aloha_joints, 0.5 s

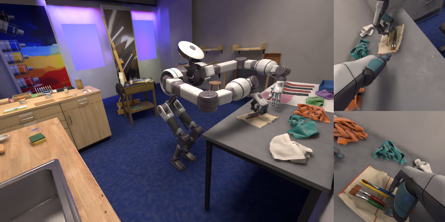R joints 121 15 -85 102 58 -98 98, 713 138 845, -15 6 -99, 96 -24 -16, 7, tips 24 37 133, 27 73 135, 9 56 81. L joints 144 68 -111 90 115 -71 -53, 730 459 864, -8 23 -97, -34 91 24, 35, tips 73 -128 92, 38 -177 119, 6 -189 126. Torso joints 279. Base. Camera 1107 -1068 1407, -72 57 -41, 65 76 -8
[2.518, 1.184, -1.945, 1.572, 2.003, -1.233, -0.925, 0.29, 0.073, -0.128, 0.092, 0.038, -0.177, 0.119, 0.006, -0.189, 0.126, 2.114, 0.269, -1.479, 1.786, 1.019, -1.717, 1.706, 0.06, 0.024, 0.037, 0.133, 0.027, 0.073, 0.135, 0.009, 0.056, 0.081, 0.279, 0.000, 0.000, 0.000]

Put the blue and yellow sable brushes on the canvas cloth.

[2.519, 1.185, -1.944, 1.572, 2.003, -1.234, -0.925, 0.29, 0.073, -0.128, 0.092, 0.038, -0.177, 0.120, 0.006, -0.189, 0.126, 2.095, 0.223, -1.481, 1.748, 1.016, -1.737, 1.759, 0.00, 0.025, 0.040, 0.132, 0.028, 0.070, 0.134, 0.009, 0.055, 0.081, 0.279, 0.000, 0.000, 0.000]
